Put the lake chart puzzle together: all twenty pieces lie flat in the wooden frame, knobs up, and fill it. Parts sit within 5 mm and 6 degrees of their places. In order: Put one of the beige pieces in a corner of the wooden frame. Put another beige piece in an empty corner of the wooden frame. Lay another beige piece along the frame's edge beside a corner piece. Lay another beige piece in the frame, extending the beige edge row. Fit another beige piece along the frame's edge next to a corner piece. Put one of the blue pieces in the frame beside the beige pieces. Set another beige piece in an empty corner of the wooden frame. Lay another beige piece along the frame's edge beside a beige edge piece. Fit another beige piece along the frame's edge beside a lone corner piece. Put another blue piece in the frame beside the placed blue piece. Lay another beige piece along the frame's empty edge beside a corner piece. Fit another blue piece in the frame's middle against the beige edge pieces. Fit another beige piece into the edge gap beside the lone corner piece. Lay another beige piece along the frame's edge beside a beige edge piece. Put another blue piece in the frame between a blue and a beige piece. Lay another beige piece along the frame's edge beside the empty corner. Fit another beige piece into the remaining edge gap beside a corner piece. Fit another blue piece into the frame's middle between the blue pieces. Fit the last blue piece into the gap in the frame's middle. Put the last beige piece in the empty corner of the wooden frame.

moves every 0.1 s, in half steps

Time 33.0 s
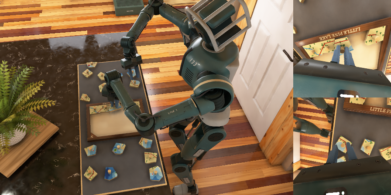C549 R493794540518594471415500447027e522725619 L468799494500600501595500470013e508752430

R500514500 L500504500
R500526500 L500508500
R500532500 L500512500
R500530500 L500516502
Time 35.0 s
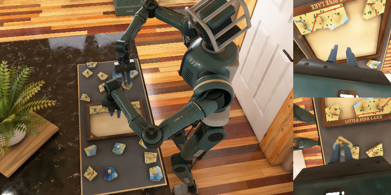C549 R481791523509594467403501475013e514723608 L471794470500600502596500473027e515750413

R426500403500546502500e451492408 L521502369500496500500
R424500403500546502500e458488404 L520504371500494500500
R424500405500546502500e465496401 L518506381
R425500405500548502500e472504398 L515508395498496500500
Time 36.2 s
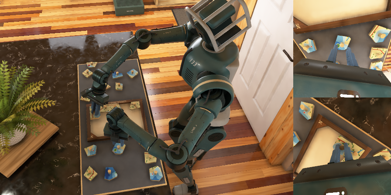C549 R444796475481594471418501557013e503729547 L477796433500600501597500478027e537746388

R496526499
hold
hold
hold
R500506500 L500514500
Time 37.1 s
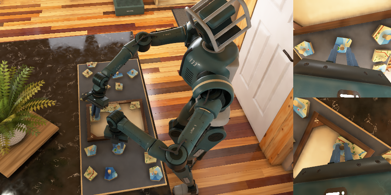C549 R444801475481594471418501557013e504733545 L476802433501600500597500477027e537748389

R495510503 L500520500
R495506503 L500512500
R498506502502500500514 L500508500500500500473
hold
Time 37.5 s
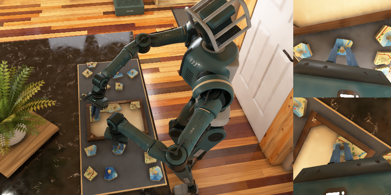C549 R443802475481594472418500557016e504734545 L476805433500600501597500477023e538749389

hold
hold
R500496498 L500496500
R500480498 L500474500
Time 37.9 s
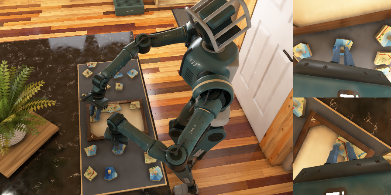C549 R443802475480594472418500557027e504734544 L476805433501600501597500477013e538749389

R502462502500500498500 L500450502500496502500
R501458523505498497500 L496446511500482500500
R501466545511494496500 L489456526500464500500
R501480576517488495500 L480472549500440500500
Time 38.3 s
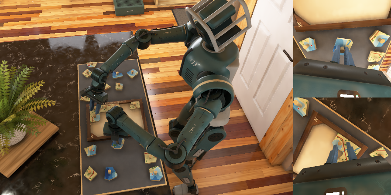C549 R443794480482595475417499555027e503729548 L475795435500600501600500491013e535747390

R502492600522486492500 L471486570500418500500
R502498621526484491500 L464494587498404500500
R504500631527484489500 L458498597500396502500
R505500636527484487500 L458500604500392502500
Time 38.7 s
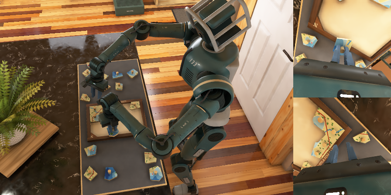C549 R443793504490599491411495545027e501724562 L468793453501600500583499556013e522749402

R503500637525484487500e502482560 L458500604500392502500
R503502637525482487500e503486556 L460498596500396502500
R503504635525482487500e506490552 L464500585502400502500
R505506624523484486500 L475506564502416502500
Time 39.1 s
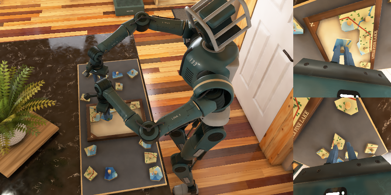C549 R444794534498600509405496532027e502721575 L460793474501600501520499598013e511751421

R504506609521486486500 L483514543502438500500
R503504584518488489500 L489526522502466500500
R503504558514492493500 L496536509500486500500
R500500529 L500526502
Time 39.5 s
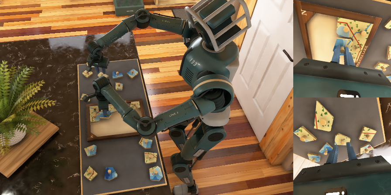C549 R444795553505597522403499523027e503721580 L457798480501600501489499599013e510754427

R500500510
hold
L500500500
R500502498
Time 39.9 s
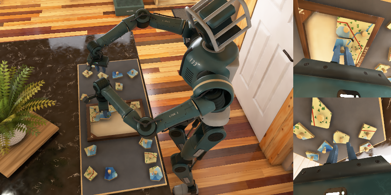C549 R444795554505597523403500523027e503721581 L457799480501600501489499599013e510755427

R500514498 L500504502500500502500
R500528500 L500508502
R500532502 L500512500
R500530500 L500516500
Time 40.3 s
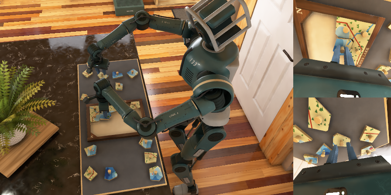C549 R444800554505597523403500523027e502724580 L457801480500600501489499599013e510755427

R500526498 L499514504
R500520500 L496510509
R500512502 L496506507
R500508500500500500473 L497504504502500500514
